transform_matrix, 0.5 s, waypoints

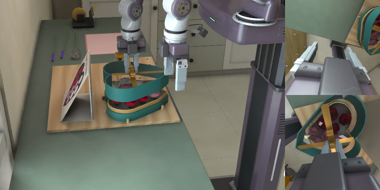R 412 -2 158, 0 0 -100, 100 0 0, 21. L 317 251 240, -1 0 -100, 10 -100 0, 94. Base. Camera 586 1281 769, -14 -86 -48, -99 16 1
right matrix: 0.005 1.000 -0.003 0.412 1.000 -0.005 0.000 -0.002 -0.001 -0.003 -1.000 0.158; gripper: 0.021
left matrix: 0.995 0.098 -0.012 0.317 0.098 -0.995 -0.003 0.251 -0.012 0.002 -1.000 0.240; gripper: 0.094
base: 0.000 0.000 0.000

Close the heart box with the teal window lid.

right matrix: 0.006 1.000 -0.003 0.412 1.000 -0.006 -0.001 -0.001 -0.001 -0.003 -1.000 0.135; gripper: 0.014
